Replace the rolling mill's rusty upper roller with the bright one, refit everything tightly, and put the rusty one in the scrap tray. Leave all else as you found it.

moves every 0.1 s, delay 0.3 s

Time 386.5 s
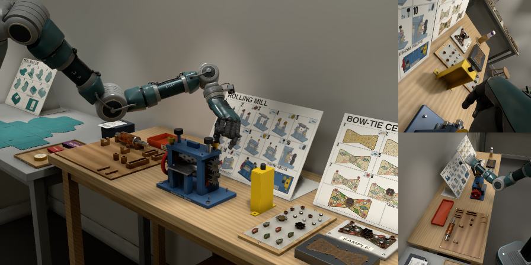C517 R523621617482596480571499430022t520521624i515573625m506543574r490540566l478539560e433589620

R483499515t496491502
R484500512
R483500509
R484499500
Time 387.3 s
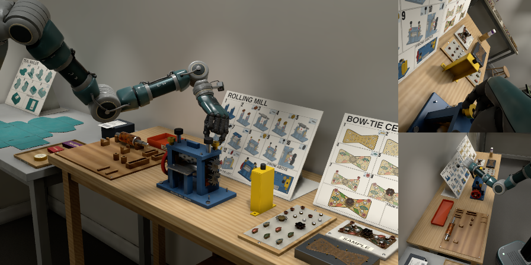C517 R514621626483597481572498430023t515521625i516573625m506543574r490540566l478539560e426591625

R492499487
R489499488i495500500
R486501489
R490501492i497491499
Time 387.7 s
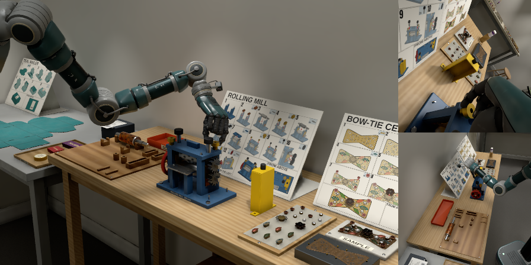C517 R514621625484597481573498431023t515520625i519574626m506543574r490540566l478539560e425593624

R498501491i499491499
R511501485
R519500479i500497500
R519499484i501501500
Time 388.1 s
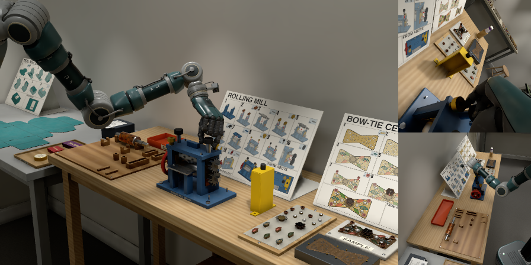C517 R510621619483597481571499430023t515520625i514574625m506543574r490540566l478539560e422595622

R513499493
R507498502
R505499505t503506499i500501500
R506499505t506508499
